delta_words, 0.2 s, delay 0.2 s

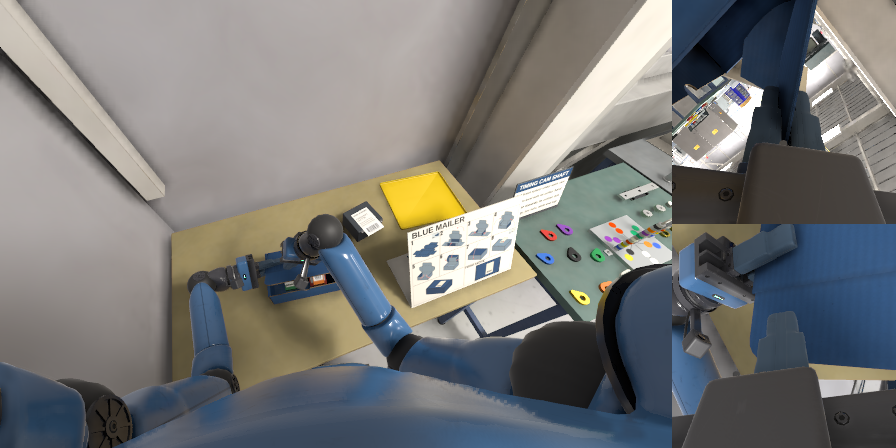R -131 648 307, -49 87 9, 87 48 12, 0. L -183 755 355, 91 20 37, -8 -79 61, 10. Base. Head -6 56. Camera 1759, 0 83 56, 100 0 0

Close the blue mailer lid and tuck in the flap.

R left 26 down 49 near 30 tipaway 11 ccw 6 tipright 6 L down 2 away 1 tipright 1 close 10 B500500500 E501500
